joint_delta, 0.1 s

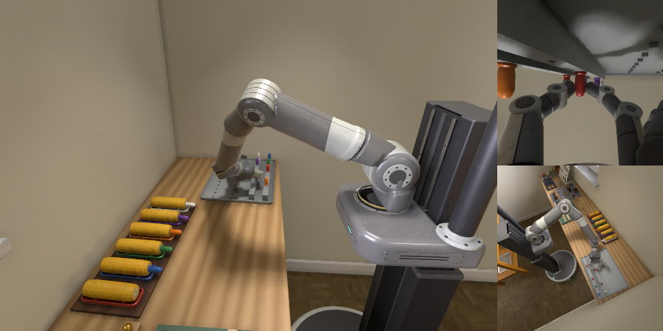R joints 3 61 -33 98 -65 52 35, 437 -481 64, -39 -79 -47, 90 -44 0, 13, tips 0 -19 176, 30 124 157, 0 17 179, -30 124 158. Torso joints 809. Base. Camera 413 692 660, 4 -90 -43, -100 -4 1

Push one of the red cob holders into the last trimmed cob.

R500499500501500500499487t500504498i500496504m500491496r500498502 B500500500
